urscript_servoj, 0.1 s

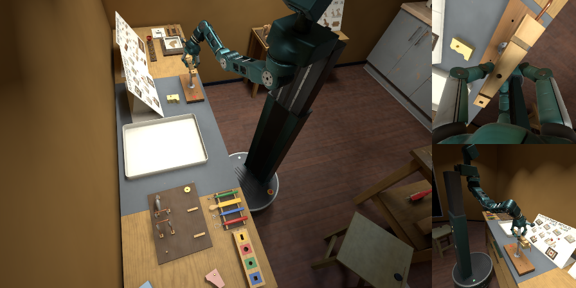R joints 94 62 47 42 -94 113, 118 -605 1001, 6 -3 -100, -95 32 -6, 31, tips 0 -29 152, 19 11 150, -18 10 150. Torso joints 671. Base. Camera 756 434 1863, -38 -43 -82, -80 59 6
servoj([1.6437, 1.0817, 0.8193, 0.7317, -1.6368, 1.9677])
rq_move(202)
set_thumb([0.000, -0.029, 0.152])
set_index([0.019, 0.011, 0.150])
set_middle([-0.018, 0.010, 0.150])
set_torso([0.671])
set_base([0.000, 0.000, 0.0000])

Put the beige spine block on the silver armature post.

servoj([1.6441, 1.0759, 0.8135, 0.7315, -1.6284, 1.9596])
rq_move(228)
set_thumb([0.000, -0.012, 0.145])
set_index([0.018, 0.002, 0.148])
set_middle([-0.015, -0.001, 0.147])
set_base([0.000, 0.000, 0.0003])
